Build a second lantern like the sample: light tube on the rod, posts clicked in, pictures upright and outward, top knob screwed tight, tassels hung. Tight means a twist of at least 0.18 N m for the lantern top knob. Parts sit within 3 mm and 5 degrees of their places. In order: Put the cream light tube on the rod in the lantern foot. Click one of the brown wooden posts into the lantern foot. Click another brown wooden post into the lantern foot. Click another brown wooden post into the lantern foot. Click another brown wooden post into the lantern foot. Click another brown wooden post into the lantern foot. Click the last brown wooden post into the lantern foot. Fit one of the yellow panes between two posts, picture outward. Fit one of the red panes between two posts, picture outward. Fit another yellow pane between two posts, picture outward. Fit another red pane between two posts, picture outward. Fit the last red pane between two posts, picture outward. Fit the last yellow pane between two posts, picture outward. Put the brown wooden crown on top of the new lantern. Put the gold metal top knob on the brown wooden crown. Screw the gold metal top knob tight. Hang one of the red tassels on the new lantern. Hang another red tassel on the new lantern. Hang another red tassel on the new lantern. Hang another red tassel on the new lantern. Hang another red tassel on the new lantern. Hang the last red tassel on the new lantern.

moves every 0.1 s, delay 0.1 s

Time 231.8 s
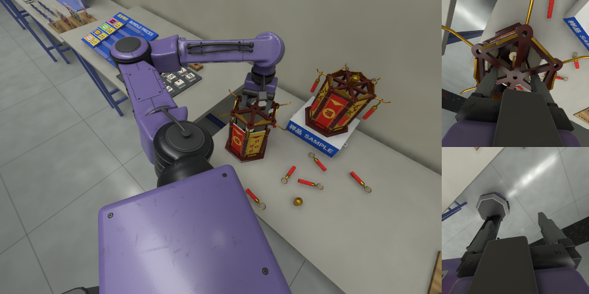C557 R604595159500600500536500407094e551580107 L531624367500600500596500470071e448569354 E569557

L499508500
L500508500
L500508500
L500509500
L500510500
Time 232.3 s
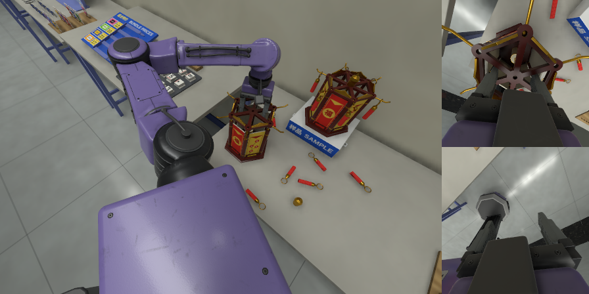C557 R604595159500600500536500407094e550580107 L530628367500600500596500471071e447569354 E569557

L500511500
L500512500
L500512499
L500507500
hold
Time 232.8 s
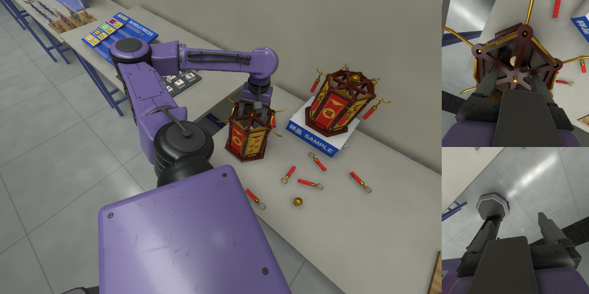C557 R604595159500600500536500407094e550580107 L530634367500600500596500471071e447569354 E569557

L500500500
hold
hold
hold
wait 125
L500500500500500500513
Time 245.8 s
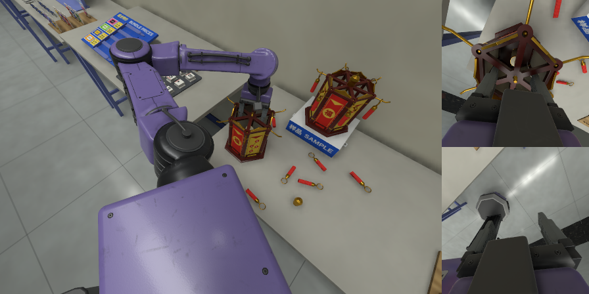C557 R604595159500600500536500407094e550580107 L530634367500600500596500471071e448570354 E569557

hold
hold
hold
L500499500
L500492500
L500482500
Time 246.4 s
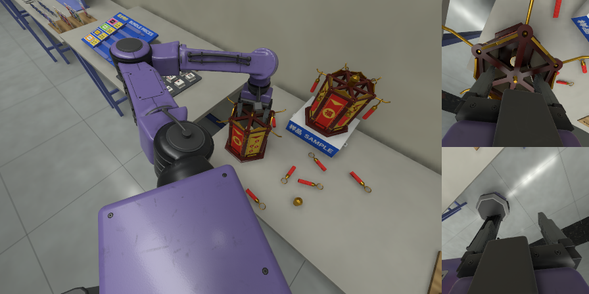C557 R604595159500600500536500407094e550580107 L530634367500600500596500470084e448570354 E569557

L500472500
L500465500
L500460500
L500459500
L500464500
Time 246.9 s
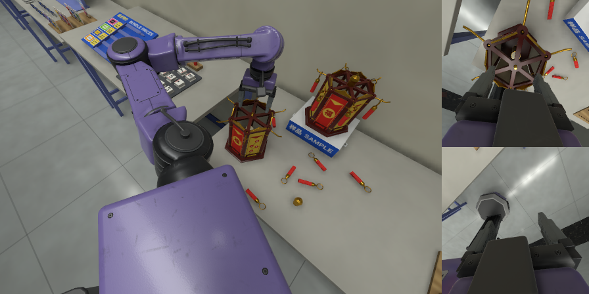C557 R604595159500600500536500407094e550580107 L530619367500600500596500471084e447569354 E569557

L500473500
L500485500
L501494500
hold
L500500500
